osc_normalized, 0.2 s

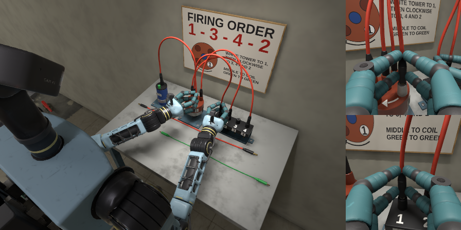R 633 -153 129, 99 13 2, 13 -99 2, 1, tips 18 -11 131, 19 7 131, -19 9 130, -19 -14 131. L 601 -40 163, 92 -39 6, -39 -92 -1, 0, tips 18 6 131, 19 -9 132, -19 -13 131, -19 10 131. Base. Camera -7 -402 799, 54 44 -72, 57 -82 -7

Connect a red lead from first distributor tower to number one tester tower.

[0.002, 0.000, -0.007, 0.000, 0.000, 0.000, 1.00, 0.000, 0.000, 0.000, 0.000, 0.000, 0.000, 0.000, 0.000, 0.000, 0.000, 0.000, 0.000, 0.001, 0.002, -0.007, 0.000, 0.000, 0.000, 1.00, 0.000, 0.000, 0.000, 0.000, 0.000, 0.000, 0.000, 0.000, 0.000, 0.000, 0.000, 0.000, 0.000, 0.000, 0.000]
